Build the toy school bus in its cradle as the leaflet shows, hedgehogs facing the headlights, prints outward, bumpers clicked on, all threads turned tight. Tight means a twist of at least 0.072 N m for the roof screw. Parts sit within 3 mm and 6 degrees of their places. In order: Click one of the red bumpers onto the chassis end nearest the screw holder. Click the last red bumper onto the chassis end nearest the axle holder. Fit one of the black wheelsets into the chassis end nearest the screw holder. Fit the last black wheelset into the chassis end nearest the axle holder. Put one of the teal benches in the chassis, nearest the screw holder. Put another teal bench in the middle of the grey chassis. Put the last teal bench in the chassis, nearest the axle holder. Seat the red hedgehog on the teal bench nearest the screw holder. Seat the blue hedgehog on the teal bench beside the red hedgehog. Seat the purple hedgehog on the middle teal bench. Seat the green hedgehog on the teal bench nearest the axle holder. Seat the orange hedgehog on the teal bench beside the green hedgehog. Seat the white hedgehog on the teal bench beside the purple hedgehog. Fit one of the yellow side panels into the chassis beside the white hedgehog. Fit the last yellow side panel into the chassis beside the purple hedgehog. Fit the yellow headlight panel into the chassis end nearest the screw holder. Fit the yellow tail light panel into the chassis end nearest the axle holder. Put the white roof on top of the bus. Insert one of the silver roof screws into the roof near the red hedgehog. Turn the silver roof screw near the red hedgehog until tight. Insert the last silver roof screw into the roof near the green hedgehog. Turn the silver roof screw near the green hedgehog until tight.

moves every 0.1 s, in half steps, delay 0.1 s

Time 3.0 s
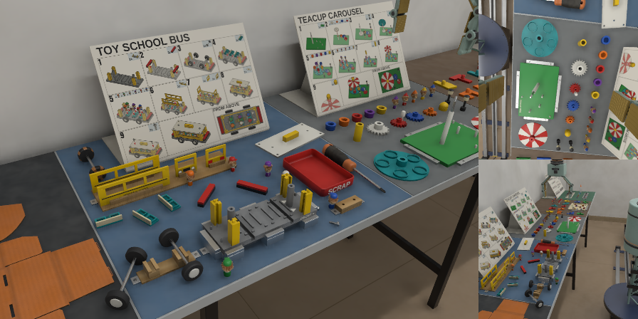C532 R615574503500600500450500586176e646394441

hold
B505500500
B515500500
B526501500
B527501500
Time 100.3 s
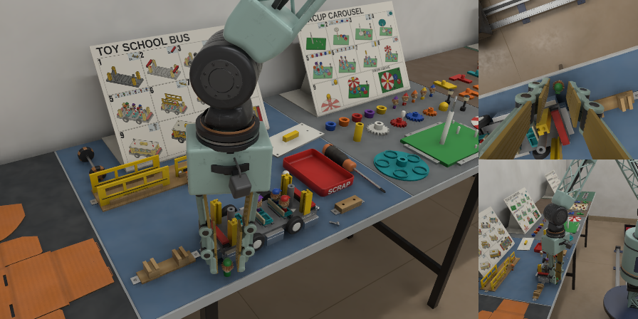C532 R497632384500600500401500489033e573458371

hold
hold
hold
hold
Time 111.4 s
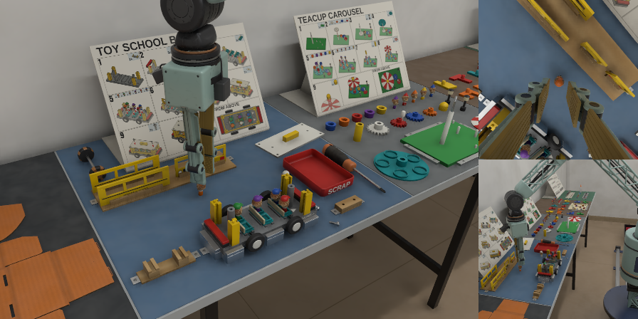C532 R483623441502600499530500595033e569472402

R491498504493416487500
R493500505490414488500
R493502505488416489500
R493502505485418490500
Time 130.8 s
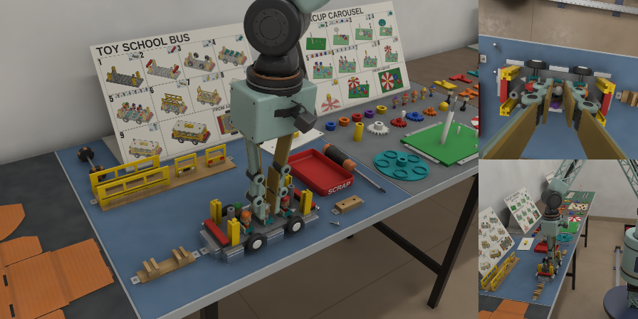C532 R515623411499600500415500447020e588450385

R500488500
R501474498
R501460498
R500456500
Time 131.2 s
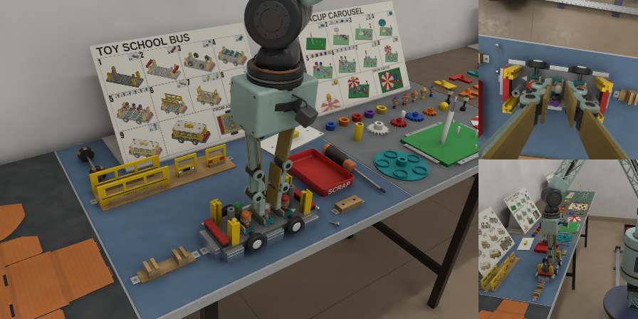C532 R515619411499600500415500447024e590448384

R499460502
R500474500
R500488500
hold
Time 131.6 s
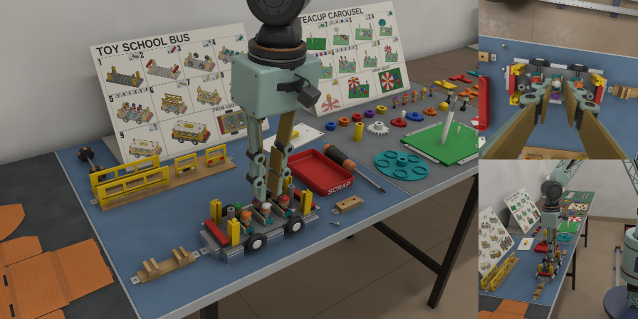C532 R515612411499600500415499447024e594445383

hold
hold
R495488502500504500500
R486476504500510500492
R456478515500528500500
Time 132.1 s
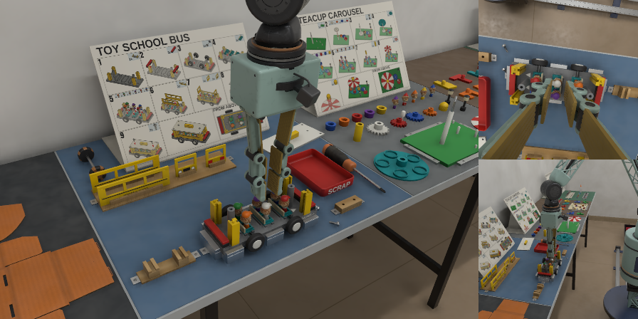C532 R514612411499600500415500448024e595445382

R422490527500546500500
R397502536498560499500
R387500537500566500500
R384502540499570502500
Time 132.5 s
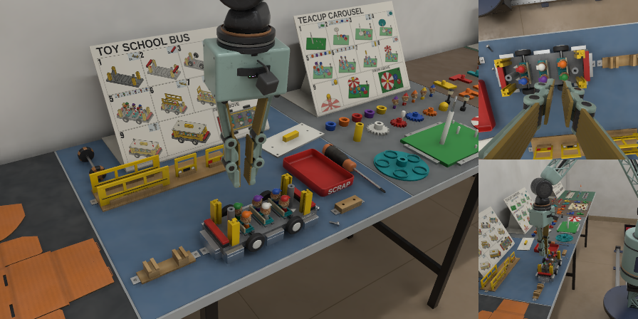C532 R501608416500600500403500476016e587450385

R384502538501570503500
R385502541503570504500
R382504539503570504500
R384504538502568505500
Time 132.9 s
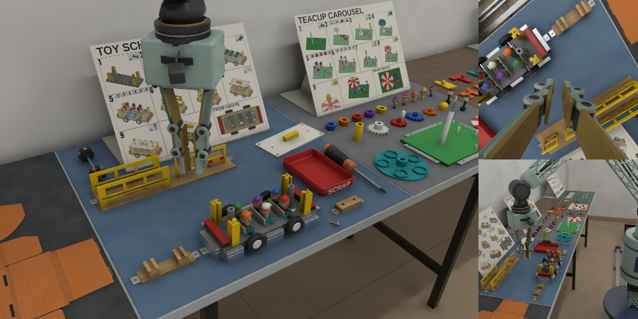C532 R476608424502600499404502527016e572465390

R384504538502568505500
R389510538502566505500
R397518536502562505500
R422538527502546505500
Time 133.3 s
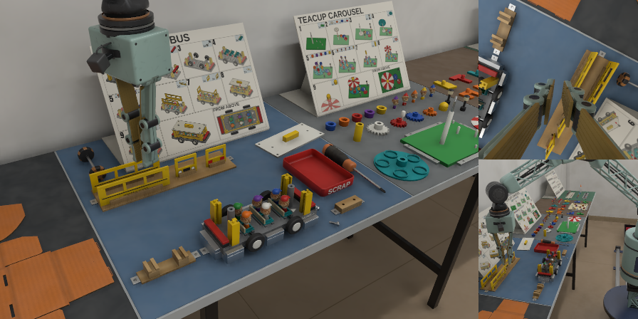C532 R453608432502600499428502569016e556484396

R450552517503528504500
R475552509504514505500
R491542504
R500520500502500505500
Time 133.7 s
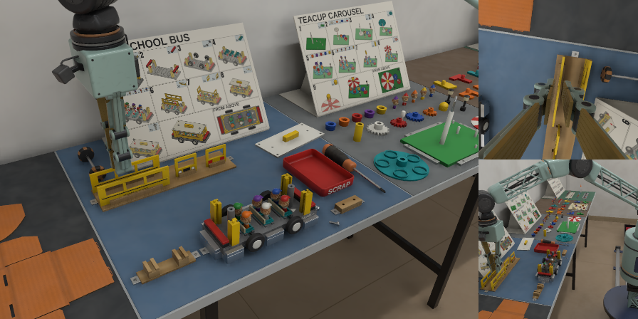C532 R441617436502600500447501585016e547500399

R500508500500500504500
R500500500
hold
R500502500
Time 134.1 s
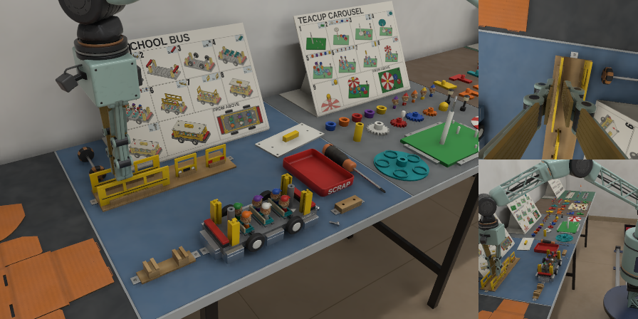C532 R441620436500600500447500585016e547499399

R500510500
R498520499
R498526499
R500522500
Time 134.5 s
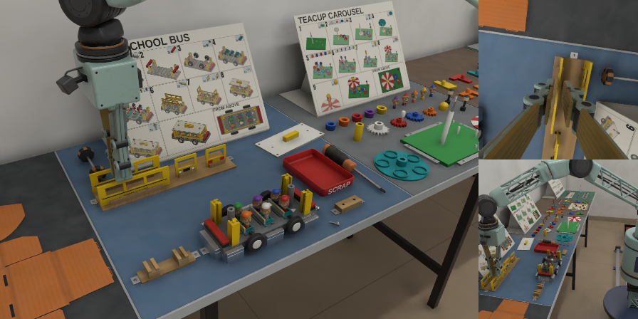C532 R441622436500600500447500585016e547500399

R500512500
hold
R500500500
R500500500500500500484
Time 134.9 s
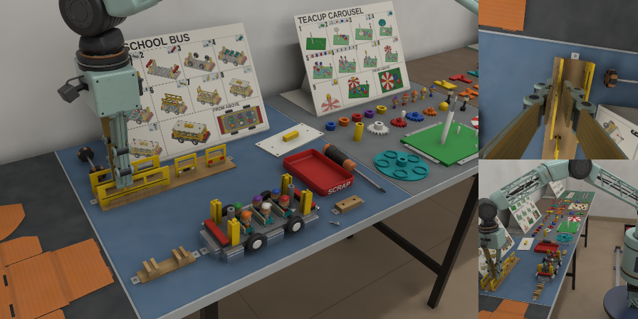C532 R441625436500600500447500585016e546501399

hold
hold
hold
hold
hold
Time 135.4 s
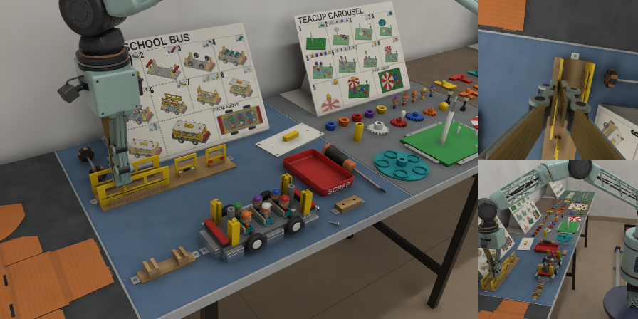C532 R441625436500600500447500585003e546501399

hold
hold
R500490500
R500478500
R502462501
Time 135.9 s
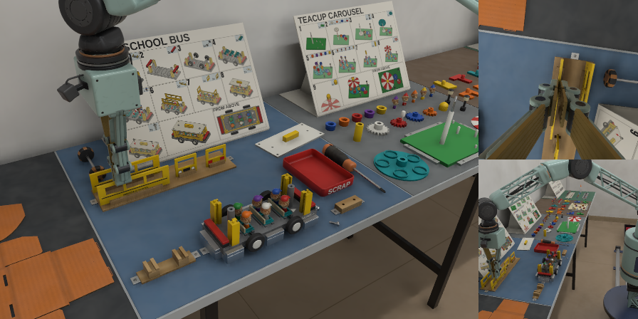C532 R441623436500600500447500585003e546501399

R503454499
R514434494
R533418486
R562426472
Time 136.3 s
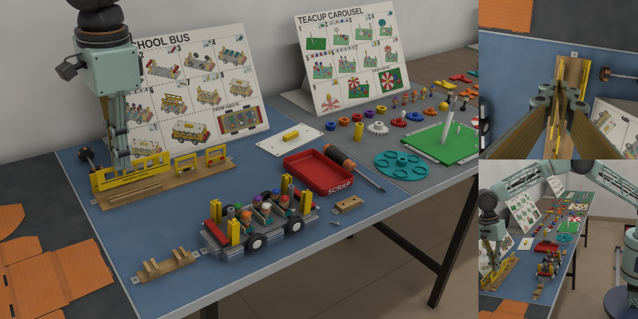C532 R443612435499600500447500585003e549495398

R584452461
R600476453
R605488452
R608498451
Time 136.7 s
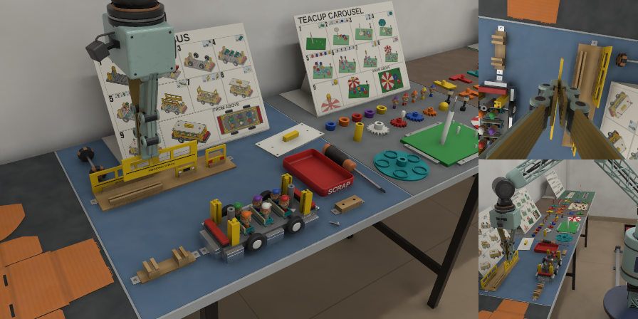C532 R461603427497600501447498585003e563474392

R608500451
R606500450
R606500450
R608500451
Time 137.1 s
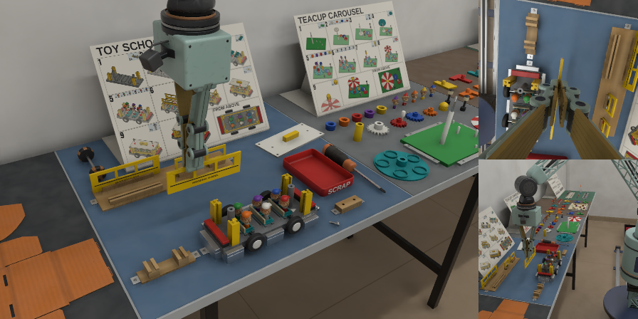C532 R483603417497600501447498585003e578457386

R607500453
R599500455
R587500460
R563500470
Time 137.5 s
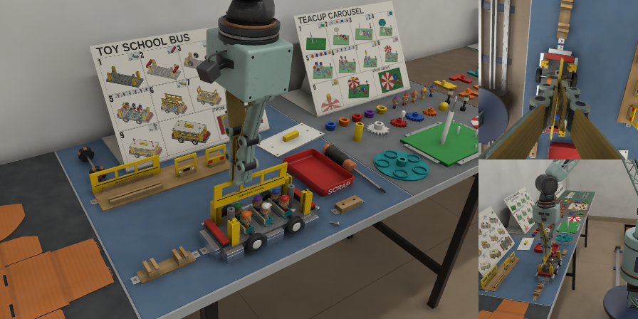C532 R505603407497600501447498585003e593445380

R539500482
R515500492
R504502497
hold
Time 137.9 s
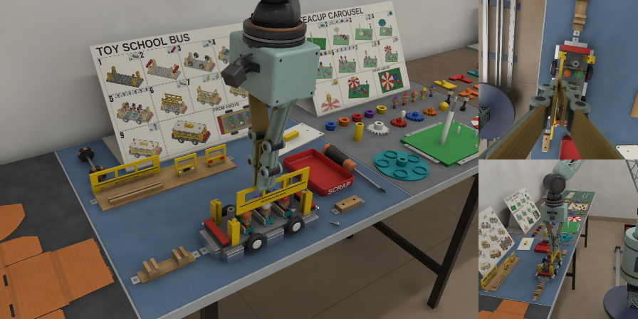C532 R512603404499600500447499585003e598441377

hold
R500508500
R500516500
R500516500
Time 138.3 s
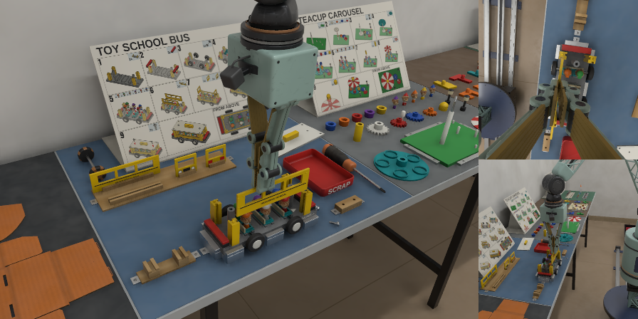C532 R512604404500600500447500585003e597442378

R501512498
R501508498
R500508500
hold
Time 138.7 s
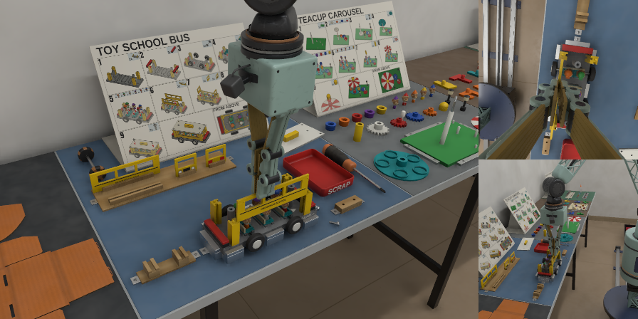C532 R512607403500600500447500585003e596443378

hold
hold
R500512500
R500524500
R499536502
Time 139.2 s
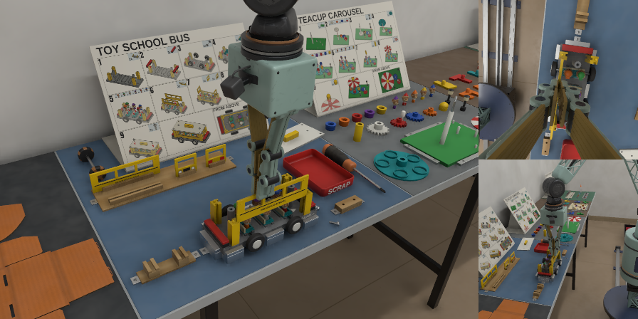C532 R512608404500600500447500585003e595443378

R499538502
R499536502
R500528500
R500520500500500500500
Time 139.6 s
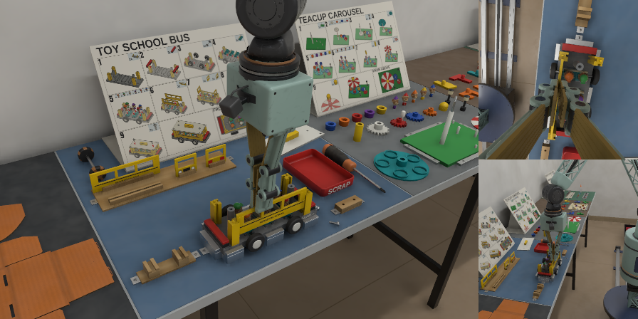C532 R512616404500600500447500585003e591447380

R500516500
hold
hold
hold
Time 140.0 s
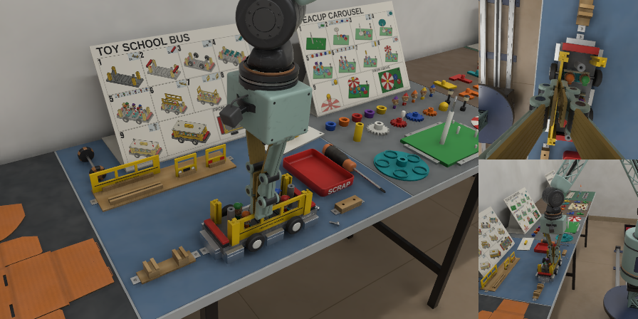C532 R512619404500600499447500585003e589448380

R500502500500500500510
R500502500500500500506
hold
hold
R500500500
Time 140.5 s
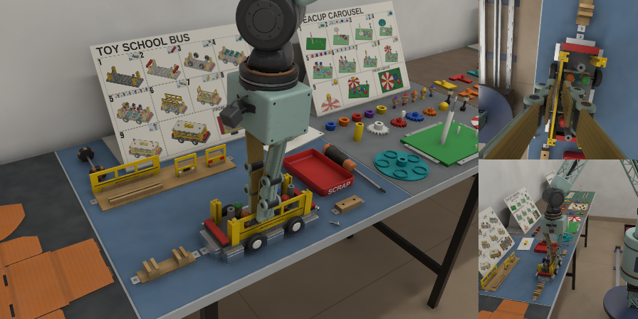C532 R512619404500600500447500585013e589448380

R500492500
R500482500
R493470505
R482466513500500500504
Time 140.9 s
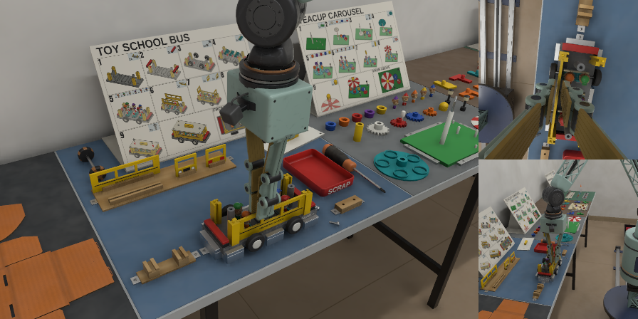C532 R512617404500600500447500585012e590447380

R454476535
R425490555
R409502569
R403502571
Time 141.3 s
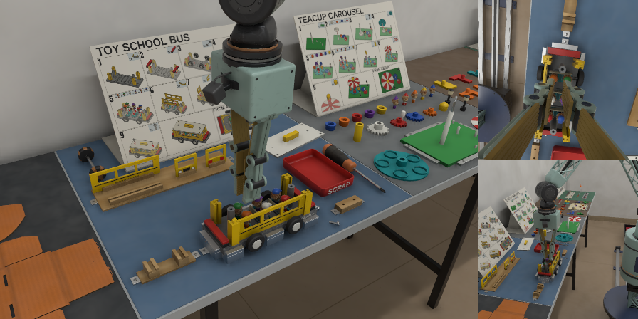C532 R503612410500600500447500585016e587450383

R403502571
R402504573
R402502573
R401502572
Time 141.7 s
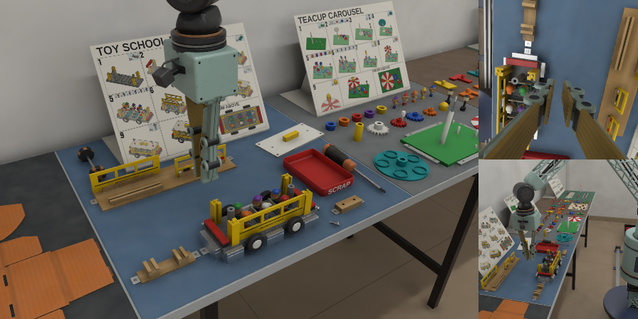C532 R483612425502600499447502585016e574463392

R402502573
R404504573
R401504574
R403506571
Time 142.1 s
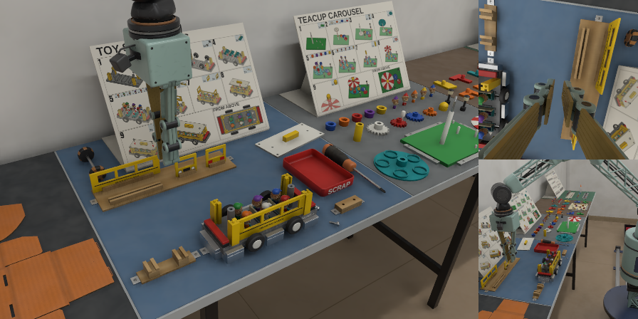C532 R463612440502600498447503585016e561480401

R419520559
R437536546503500506500
R464542526
R484536512
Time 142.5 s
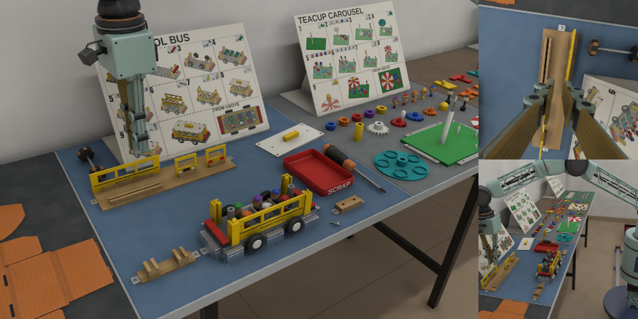C532 R446615453502600498447502585016e550501409

R496520503
hold
hold
hold
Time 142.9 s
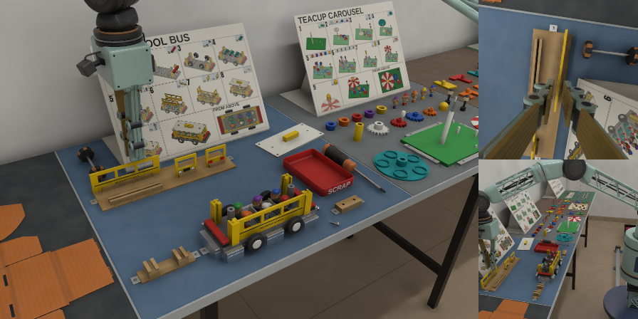C532 R444620454500600499447501585016e548503409

R500510500
R500518500
R500524500
R500522500
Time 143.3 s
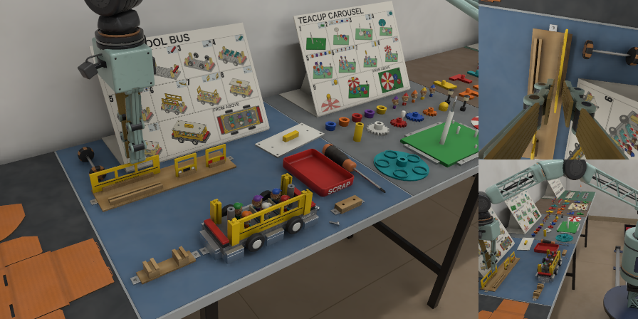C532 R444622454500600500447500585016e548503409

R500514500
hold
hold
R500500500500500500484
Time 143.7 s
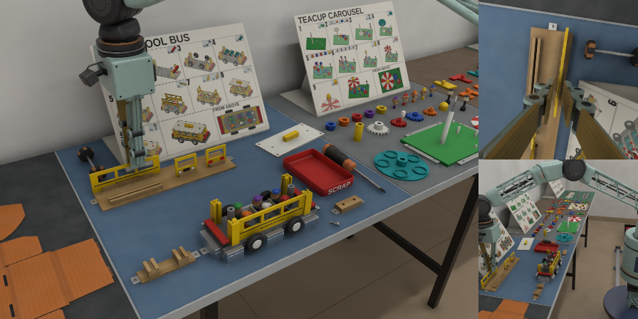C532 R444625454500600500447500585016e548504410

hold
hold
hold
hold
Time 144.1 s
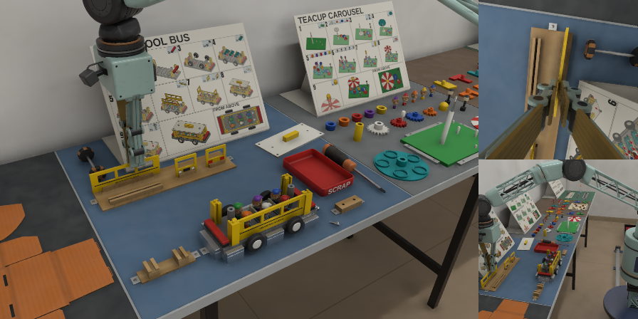C532 R444625454500600500447500585003e548504410

hold
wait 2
R500490500
R500478500
R500466500
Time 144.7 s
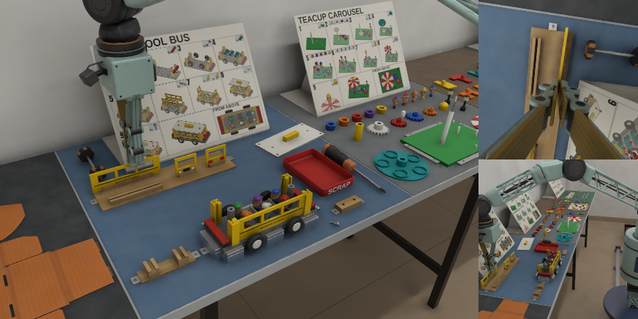C532 R444624454500600500447500585003e548504410

R503456499500502500500
R510438494501516498500
R523420487501534498500
R536430479500554500500
